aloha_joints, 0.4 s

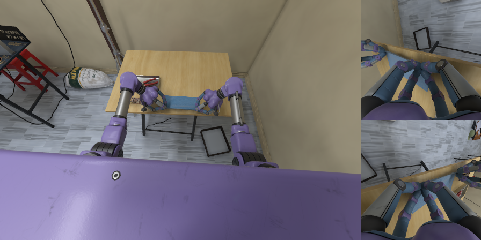R joints 21 -3 72 70 -112 -6, 599 -78 29, -1 59 -81, 71 58 41, 1, tips 0 -11 176, 10 -1 179, 0 10 179, -12 3 177. L joints 20 5 72 78 -114 -7, 600 149 30, 0 -59 -81, -71 57 -41, 3, tips 0 12 177, 12 0 178, -1 -10 179, -15 -3 177. Camera 85 4 791, 48 3 -88, 7 -100 0
[0.357, 0.091, 1.260, 1.368, -1.988, -0.117, 0.01, 0.000, 0.012, 0.177, 0.012, 0.000, 0.178, -0.001, -0.010, 0.179, -0.015, -0.003, 0.177, 0.359, -0.046, 1.258, 1.225, -1.962, -0.106, 0.01, 0.000, -0.011, 0.176, 0.010, -0.001, 0.179, 0.000, 0.010, 0.179, -0.012, 0.003, 0.177]

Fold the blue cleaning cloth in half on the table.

[0.352, 0.091, 1.282, 1.379, -2.007, -0.096, 0.38, 0.000, 0.048, 0.179, 0.046, 0.000, 0.179, 0.000, -0.046, 0.179, -0.047, 0.000, 0.179, 0.353, -0.046, 1.283, 1.237, -1.984, -0.084, 0.32, 0.000, -0.040, 0.179, 0.039, 0.000, 0.179, 0.000, 0.040, 0.179, -0.041, 0.000, 0.179]
